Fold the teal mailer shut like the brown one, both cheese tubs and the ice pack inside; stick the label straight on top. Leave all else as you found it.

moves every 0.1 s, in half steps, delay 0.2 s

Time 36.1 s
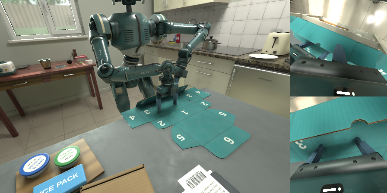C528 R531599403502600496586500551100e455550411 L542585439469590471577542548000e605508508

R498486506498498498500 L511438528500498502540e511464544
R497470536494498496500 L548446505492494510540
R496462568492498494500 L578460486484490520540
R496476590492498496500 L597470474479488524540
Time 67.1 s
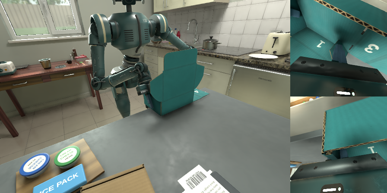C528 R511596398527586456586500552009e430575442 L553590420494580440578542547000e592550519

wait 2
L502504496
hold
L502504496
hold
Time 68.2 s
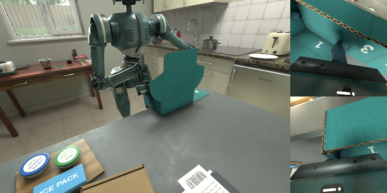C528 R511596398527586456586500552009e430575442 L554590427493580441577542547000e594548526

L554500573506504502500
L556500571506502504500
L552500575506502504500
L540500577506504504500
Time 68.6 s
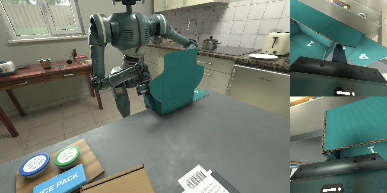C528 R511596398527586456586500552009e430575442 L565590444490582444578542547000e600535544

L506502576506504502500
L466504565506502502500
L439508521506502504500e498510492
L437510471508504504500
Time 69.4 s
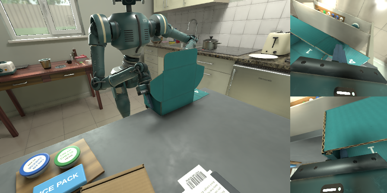C528 R511596398526586456586500551009e430576442 L560591451481587455578542547000e601532544

L472498425514508508500
L449500439516508508500
L433502460516508510500
L424504480514508510500
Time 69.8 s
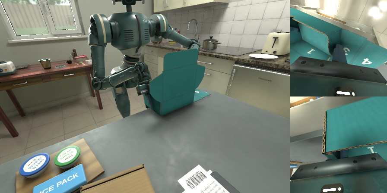C528 R511596397526586456586500551009e430576442 L555590436472590467578541547000e598541524

L424506510514506508500
L437506525510504504500
L488504500496498496500
L541502467486494488500e508490502
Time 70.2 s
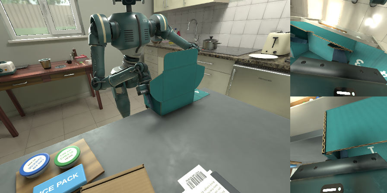C528 R511596398527586456586500552009e430576442 L540591437466591477578541548000e595545515

L571502458480490482500
L579500468478488481500
L574498504478488481500
L569496538480488482500
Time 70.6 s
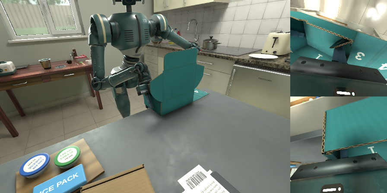C528 R511596398527586456585500552009e430576442 L551591430479590463579538547000e597543518

L567494556480488480500
L563496557478488479540
L549504561478490479540
L532512565477490477540
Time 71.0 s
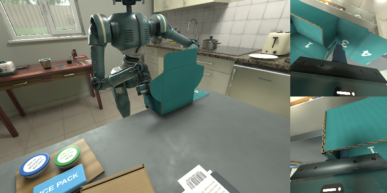C528 R511596398527586456585500552009e430576442 L566589441496585447580534549000e600537537

L524514567477492477540
L524514567477492477540
L526514567477492475536
L524514565475492475500
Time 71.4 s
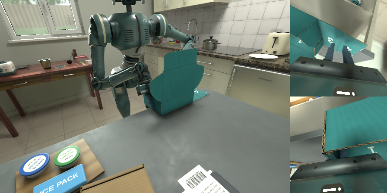C528 R511596398527586456585500552009e430576442 L572592456514573433582529549035e598529556

L525516563475490475500
L525522559475490475500
L519540536475492475500
L516558508475492477500e472568501
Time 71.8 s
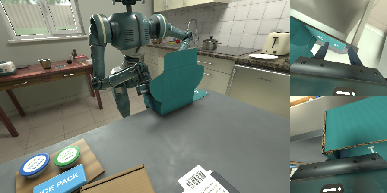C528 R511596398527586456585500552009e430576442 L577595470531556423583524550062e595524566

L520554480475492477500
L527540457477492477500
L537524437484494484500
L544512429492496492500
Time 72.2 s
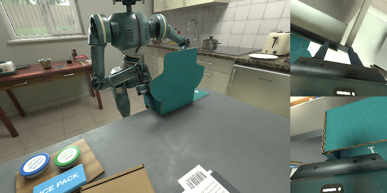C528 R511596398527586456586500552009e430576442 L582606468543534416584519551062e588540564

L531504451
hold
hold
hold
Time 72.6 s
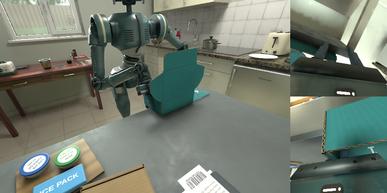C528 R511596398527586456586500552009e430576442 L588607458546529416584518552062e587547560

hold
hold
L498466496500502500500
L496430494498504498500
L496416492496504498500
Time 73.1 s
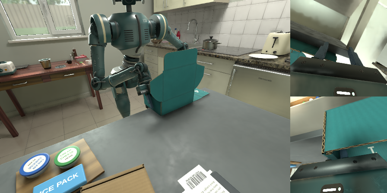C528 R511596398527586456586500552009e430576442 L587604458545529416584518551062e588545560

L492418490496506498500
L480424480498508498500e522462499
R502526496498500500500 L465434471502510500500
L455440465506510504500
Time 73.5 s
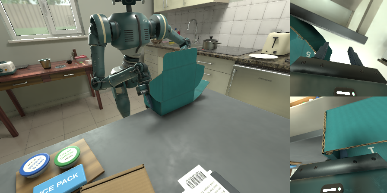C528 R511596397527586457586499551009e430575442 L585587456542526413587517547062e593535562

L451446461510506506500
L449454457514502506500
L447464455520498508500
L447476457526494509500
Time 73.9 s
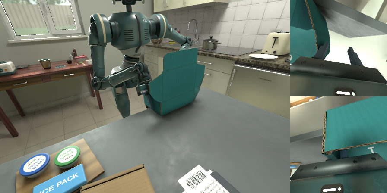C528 R511596397527586457586499551009e430575442 L574574448537534413588517544062e594537557

L447486457532492509500e484570402
L451498461534494509500e482560394
L459506463536496509500
L469518463536498509500
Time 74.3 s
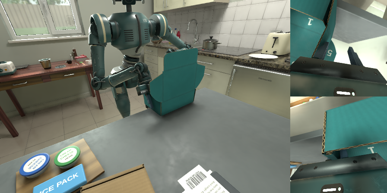C528 R511596397527586457586499551009e430575442 L563570440538554425585512551062e591551538

L475528457534500509500
L485542452534500509500
L497550454532500509500
L503536470520500504500
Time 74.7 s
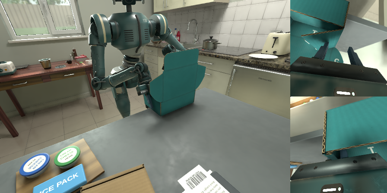C528 R511596397526586456586500550009e430575442 L557575432534574442585503553062e585557518

L504516488508498502500
hold
hold
hold
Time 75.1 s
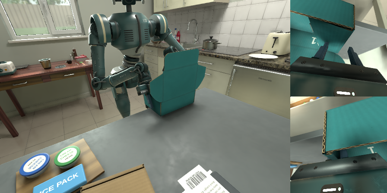C528 R511596397526586456586500551009e430576442 L557579428532580449584500553062e584557513

L510534488506502502500
L519562478512504504494
L527568475516502498500
L531558477516500492483e498496480
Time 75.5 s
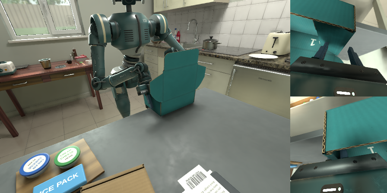C528 R511596397526586456586500551009e430576442 L558585426530582451585500552060e583558513

L522534485
L510510494504500498483
hold
L512500500502498496482
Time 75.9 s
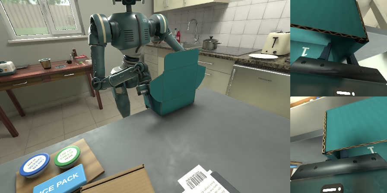C528 R511596397526586456586500551009e430576442 L561592423531585457586494551036e583557510

hold
L518500502502498496490
L516502502502496494490
L514500502502496494490
